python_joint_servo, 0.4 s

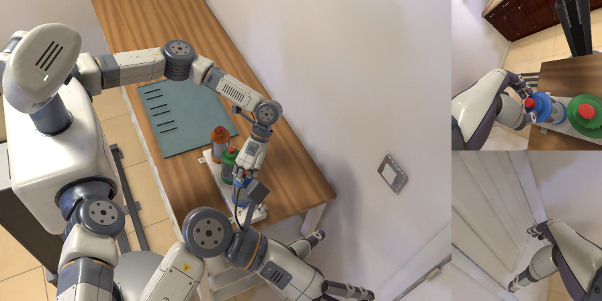R joints 56 109 -20 129 57 -81 131, 435 -504 666, 88 0 -48, 6 -99 12, 96, tips 15 -12 123, 21 106 124, 4 106 125, -13 107 122, -28 104 102. L joints 77 11 -94 65 119 -81 -96, 503 -23 207, 0 0 -100, 81 59 0, 31, tips 15 -24 124, 24 -70 125, 6 -70 125, -10 -40 64, -21 -39 59. Torso joints 898. Base. Camera 183 -637 1269, 23 54 -81, 93 -37 1
right.servo_j([0.986, 1.899, -0.354, 2.254, 0.999, -1.411, 2.282])
right.gripper.move(0.096)
right.move_thumb(0.015, -0.012, 0.123)
right.move_index(0.021, 0.106, 0.124)
right.move_middle(0.004, 0.106, 0.125)
right.move_ring(-0.013, 0.107, 0.122)
right.move_little(-0.028, 0.104, 0.102)
left.servo_j([1.351, 0.200, -1.633, 1.136, 2.072, -1.408, -1.670])
left.gripper.move(0.031)
left.move_thumb(0.015, -0.024, 0.124)
left.move_index(0.024, -0.070, 0.125)
left.move_middle(0.006, -0.070, 0.125)
left.move_ring(-0.010, -0.040, 0.064)
left.move_little(-0.021, -0.039, 0.059)
torso.move(0.898)
base.move(0.000, 0.000, 0.000)

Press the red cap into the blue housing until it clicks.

right.servo_j([0.987, 1.900, -0.355, 2.254, 0.999, -1.410, 2.282])
left.servo_j([1.371, 0.209, -1.619, 1.159, 2.079, -1.424, -1.647])
left.gripper.move(0.032)
left.move_ring(-0.010, -0.040, 0.065)
